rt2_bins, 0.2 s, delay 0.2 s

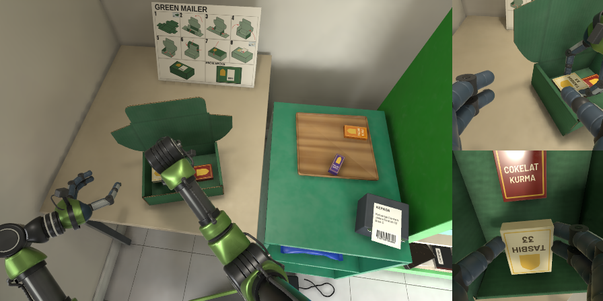R 607 40 69, 1 17 -99, -100 7 0, 50, tips 0 -33 145, 12 34 146, -12 34 147. L 563 216 165, 80 -47 -38, -50 -86 0, 74, tips 0 47 145, 12 -45 147, -12 -45 147. Base. Camera 193 -94 859, 49 -7 -87, -21 -98 -4

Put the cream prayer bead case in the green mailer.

0 128 127 121 128 128 128 184 128 119 130 128 136 130 128 136 130 128 128 128 128 128 128 104 128 128 128 128 128 128 128 128 128 128 128 128
